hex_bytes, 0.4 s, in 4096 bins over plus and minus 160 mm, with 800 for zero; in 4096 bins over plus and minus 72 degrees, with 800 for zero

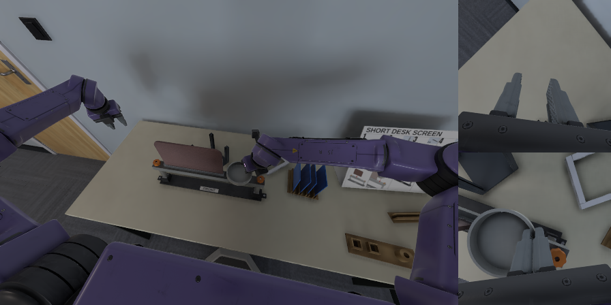R 84 520 322, -11 95 31, 94 0 34, 5. L -487 463 516, -15 94 31, 90 -1 44, 38. Base. Camera 706, 0 79 61, 100 0 0

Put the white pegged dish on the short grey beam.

7CF7FA872800800800FED800800800800800800974800800800
